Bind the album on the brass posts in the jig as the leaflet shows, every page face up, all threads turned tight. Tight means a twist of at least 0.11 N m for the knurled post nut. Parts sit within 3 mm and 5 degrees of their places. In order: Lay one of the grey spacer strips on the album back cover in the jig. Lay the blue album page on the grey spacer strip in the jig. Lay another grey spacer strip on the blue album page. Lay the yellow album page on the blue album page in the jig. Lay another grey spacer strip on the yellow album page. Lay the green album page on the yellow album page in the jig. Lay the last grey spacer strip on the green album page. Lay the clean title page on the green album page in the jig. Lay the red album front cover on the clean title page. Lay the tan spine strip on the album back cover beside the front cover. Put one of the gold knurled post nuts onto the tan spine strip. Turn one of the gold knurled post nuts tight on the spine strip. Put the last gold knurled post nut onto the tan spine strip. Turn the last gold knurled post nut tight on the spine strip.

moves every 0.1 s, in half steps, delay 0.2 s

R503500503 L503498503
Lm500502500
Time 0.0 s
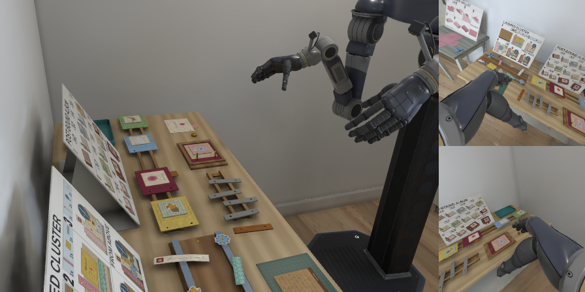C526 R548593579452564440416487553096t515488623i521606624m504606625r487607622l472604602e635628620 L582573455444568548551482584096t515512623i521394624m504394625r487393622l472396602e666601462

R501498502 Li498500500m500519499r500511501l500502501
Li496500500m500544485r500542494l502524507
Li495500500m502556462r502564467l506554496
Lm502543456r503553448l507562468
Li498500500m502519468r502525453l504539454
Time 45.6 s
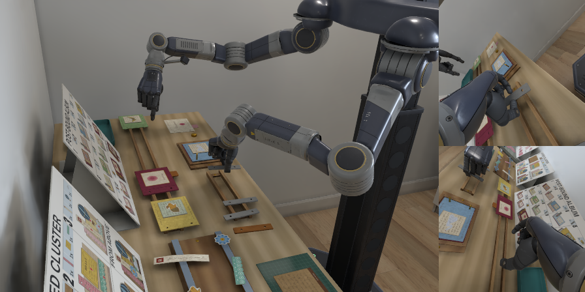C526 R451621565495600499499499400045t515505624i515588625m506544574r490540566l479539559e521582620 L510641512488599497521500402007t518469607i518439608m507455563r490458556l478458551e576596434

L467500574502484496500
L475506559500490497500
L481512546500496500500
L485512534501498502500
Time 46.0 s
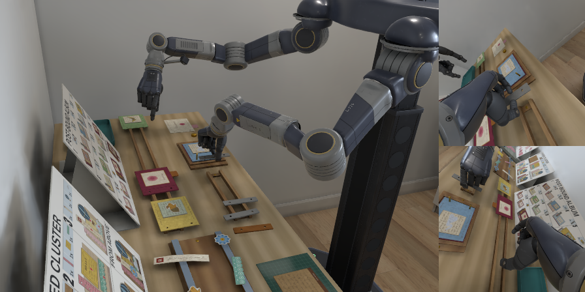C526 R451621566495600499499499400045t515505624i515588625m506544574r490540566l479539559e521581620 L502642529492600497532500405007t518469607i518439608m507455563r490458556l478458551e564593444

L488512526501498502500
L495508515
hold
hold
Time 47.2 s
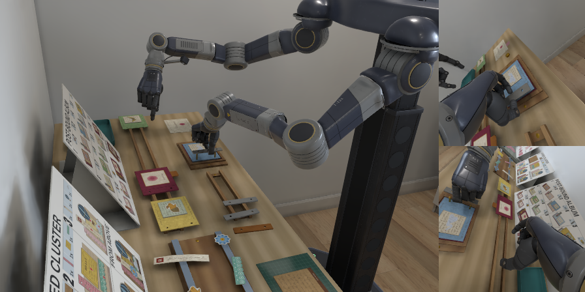C526 R451621566495600499499499400045t515505624i515588625m506544574r490540566l479539559e521582620 L496644543491600498532501405007t518469607i518439608m507455563r490458556l478458551e555592457

L501508502501500502500
hold
L503498497
hold
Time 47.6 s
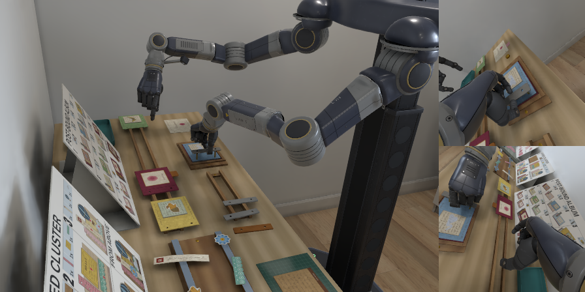C526 R451621566495600499499499400045t515505624i515588625m506544574r490540566l479539559e521582620 L496645545490600499532502405007t518469607i518439608m507455563r490458556l478458551e555592459

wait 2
Lt499496498r500499500
L502502499t499497498i500505498
L502504499
L503504500t500498498i501504498m500500501r500500501l500500501
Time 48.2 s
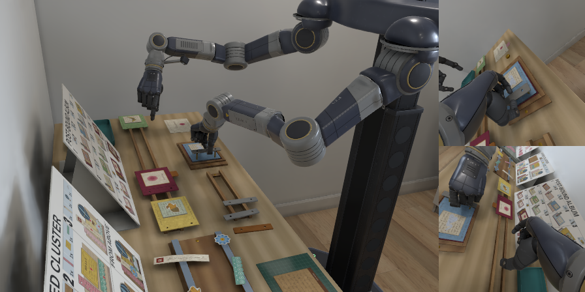C526 R451621566495600499499499400045t515505624i515588625m506544574r490540566l479539559e521582620 L496645544490599499532502405007t517469607i518439608m507455563r490458556l478458551e555592459

L504502499i501504498m500500502
L503504497r500500502l501501502
L502504499m500500502
L503504500r500500501
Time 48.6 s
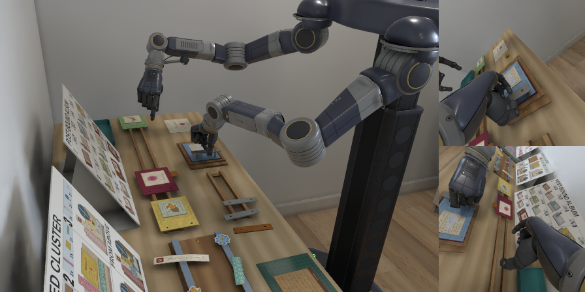C526 R451621566495600499499499400045t515505624i515588625m506544574r490540566l479539559e521582620 L496646545490600499532502405007t517469607i518438608m506455564r490458557l478458552e555593459

L502504499t499499499r500501501l500500501
L502506499m500500501
hold
hold
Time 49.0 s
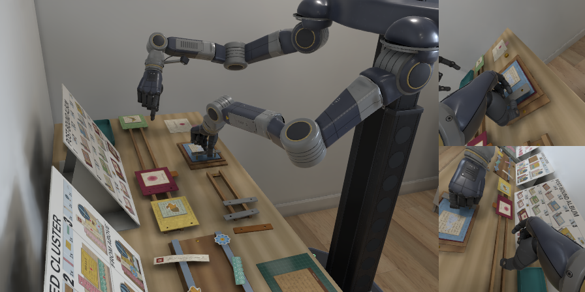C526 R451621566495600499499499400045t515505624i515588625m506544574r490540566l479539559e521582620 L496648544490600499532502405007t517469607i518438608m506455566r490458559l478459553e556593459

L503500497
hold
hold
L503510500
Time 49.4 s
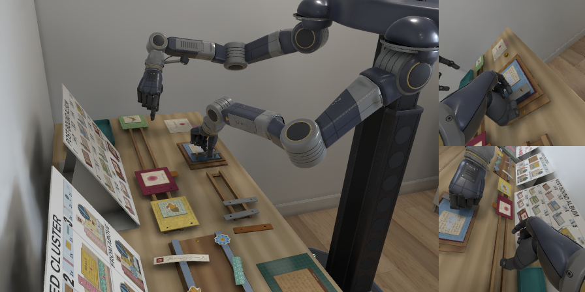C526 R451621566495600499499499400045t515505624i515588625m506544574r490540566l479539559e521582620 L496648544490600499532502405007t517469607i518438608m506455566r490459559l478459554e556594459

L503518500
L504518499
L504512499
L502506499
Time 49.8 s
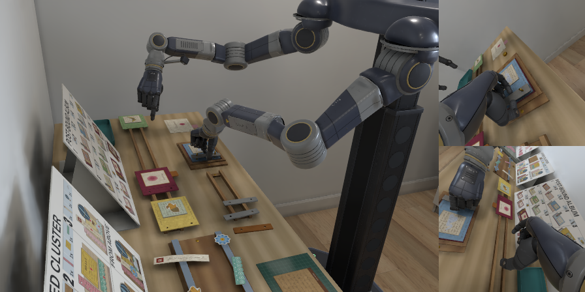C526 R451621566495600499499499400045t515505624i515588625m506544574r490540566l479539559e521582620 L496650545490600499532502405007t517469607i518439608m506455566r490459559l478459554e556594460

hold
hold
hold
Li500502499
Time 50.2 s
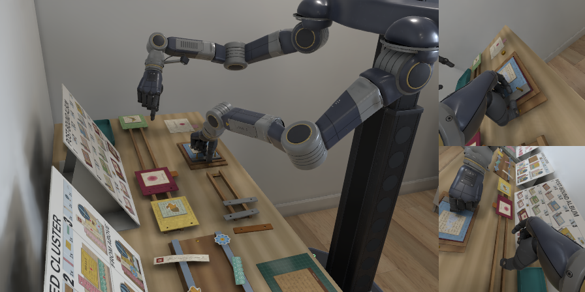C526 R451621566495600499499499400045t515505624i515588625m506544574r490540566l479539559e521582620 L496652545490600499532502405007t517469607i518439608m506455566r490459559l478459554e557595460

Lt500499500i500501500
Lt500502500i500498500
Lt500504501i500497500
Lt500505500i500495500
Li499495500m500501504r500500502l500501502
Lm500501505l500501504
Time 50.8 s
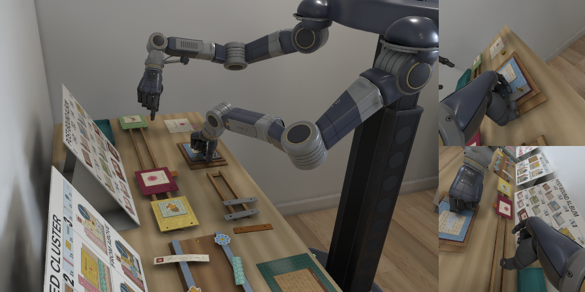C526 R451621566495600499499499400045t515505624i515588625m506544574r490540566l479539559e521582620 L496652545490600499532502405012t517473607i518436608m506455566r490459559l478459554e557595460

Lm500500506
Lm500500504r500500502l501501504
Lr500500502
Lm500500502
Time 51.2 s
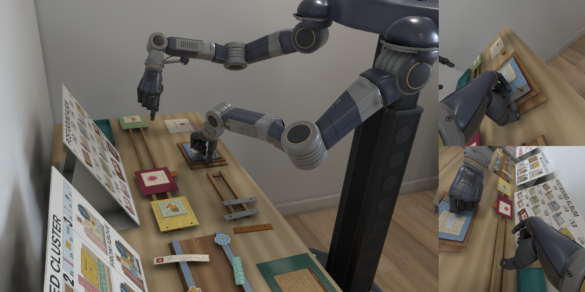C526 R451621566495600499499499400045t515505624i515588625m506544574r490540566l479539559e521582620 L496652545490600499532502405015t517474607i517432608m506456573r490459562l478461558e557595460

Lr500500502
Lr500500502
L503488500
L503468500r500501501
R505500490498504501500 L503452495500498500500r500501501
R512502474495510504500 L506444489501498502500e493478480
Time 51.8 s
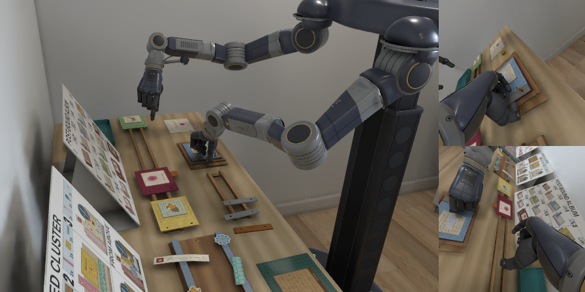C526 R451621566495600499499499400045t515505624i515588625m506544574r490540566l479539559e521582620 L496651545490599499532502405016t517474607i517432608m506456574r490459565l479461559e556594460

R517506453491516508500 L519450473502498506500t500503500i500497500e510488460
R524512434488524511500 L535466446505496512500r500500501e541510435
R527514418485530513500 L546480422508494515500e571528420
R530512410484532512500 L553486411508492515500e589532420
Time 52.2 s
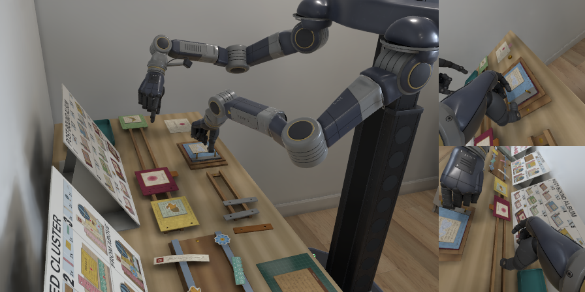C526 R453622558491599495490494401045t515505624i515588625m506544574r490540566l479539559e526588621 L498640540487599500534504406018t517476607i517431608m506456574r490460565l479461559e560593450

R530512407482534507500 L556488409505492514500e597528426
R530514407482534500500 L554488410502492511500
R528516407480532496500 L553490411498492507500
R528516407481532493500 L551490410495492504500
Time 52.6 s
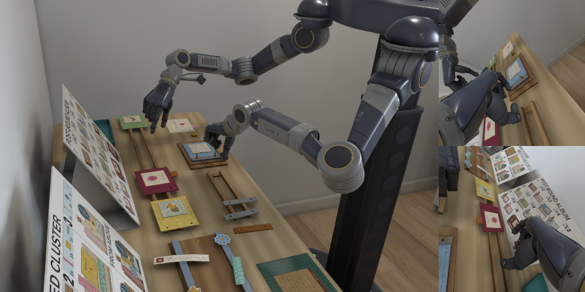C526 R459625538482597486467481408046t515505624i515588625m506544574r490540566l479539559e532599618 L509637521475597503538513408020t517477607i517429608m506456574r490460566l479461559e581599434

R528516407484534490500 L552492407496492501500e592492454
R529516406482534489500 L553492409496492501500e591482458
R529516406481532490500 L552492407493492501500
R529516406482532492500 L552492407492490499500
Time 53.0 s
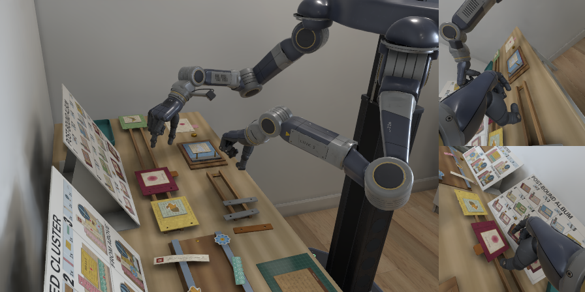C526 R464629518484596478444472422046t515505624i515588625m506544574r490540566l479539559e534607607 L520635502471596500544513411020t517477607i517429608m506456574r490460566l479461559e603599424

R528516404483534493500 L551492410494490500500
R529516403485536498500 L551492410494492500500
R531516404484536500500 L550492408493492501500
R529518406486536505500e514514419 L548492413494492502500
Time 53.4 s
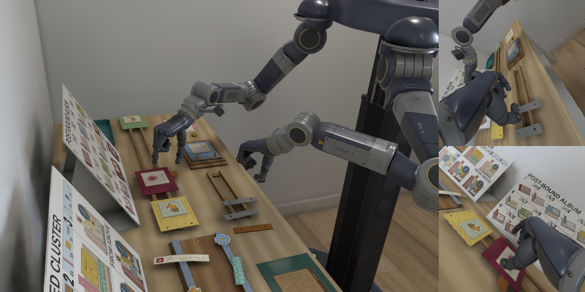C526 R470632499484594470427468439046t515505624i515588625m506544574r490540566l479539559e536613595 L530633484470595494549510413020t517477607i517429608m506456574r490460566l479461559e619595420

R527516415487532506500 L543492425497492503500
R522512431491524505500 L535494440497494503500
R516510446494516505500 L527494452
R511506458495512504500 L521494463497498500500
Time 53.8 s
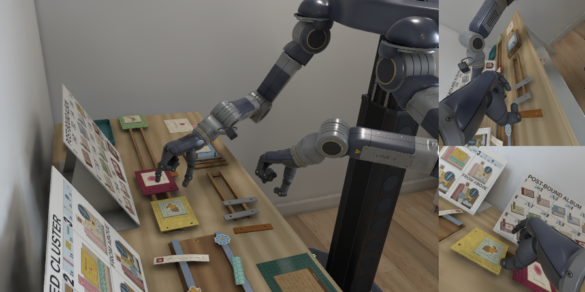C526 R476635478474590465415461463046t515505624i515588625m506544574r490540566l479539559e539617578 L540631465469594489554509416020t517477607i517429608m506456574r490460566l479461559e640588421

R509504474497508503500 L515496474
R505500490 L508498491500498500500
hold
R500498503
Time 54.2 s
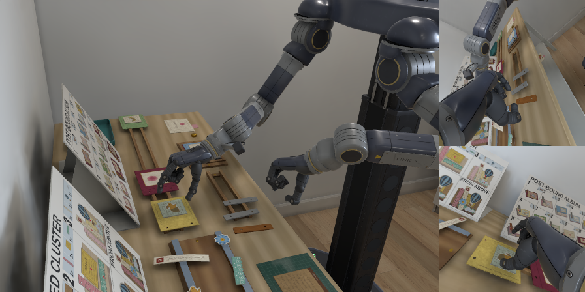C526 R479637468469588465413458473046t515505624i515588625m506544574r490540566l479539559e539616569 L545630456468594488555508417020t517477607i517429608m506456574r490460566l479461559e648585424

hold
hold
L501500502
hold
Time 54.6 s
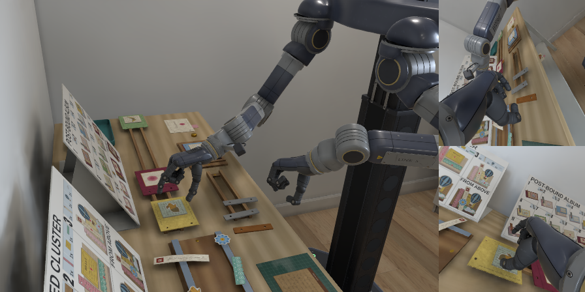C526 R479637467468588465413458473046t515505624i515588625m506544574r490540566l479539559e539615569 L545630456468594488556508417020t517477607i517429608m506456574r490460566l479461559e649585424

R501498504
R500500506
hold
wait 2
Re487492503
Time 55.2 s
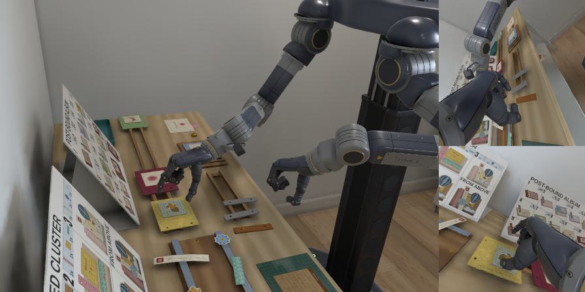C526 R479637468468588465413458473046t515505624i515588625m506544574r490540566l479539559e539616569 L545630456468594488556508417020t517477607i517429608m506456574r490460566l479461559e649585424

Re471482509
Re462474512
Re461470510
Re460468509
